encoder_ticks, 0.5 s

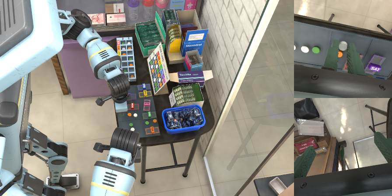R joints 73 39 -67 116 70 -102 70, 400 -164 949, 0 0 -100, 0 100 0, 110. L joints 54 35 -75 100 48 -81 67, 381 167 744, 1 0 -100, -9 100 0, 16. Torso joints 491. Base. Camera 415 -580 2066, 5 52 -85, 100 -6 2
2884,2489,1286,3368,2843,884,2847,110,2663,2452,1198,3185,2591,1121,2814,16,491,0,0,2048

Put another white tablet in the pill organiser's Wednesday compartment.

2883,2489,1286,3368,2842,884,2847,110,2673,2613,1228,3191,2677,1191,2681,13,491,0,0,2048
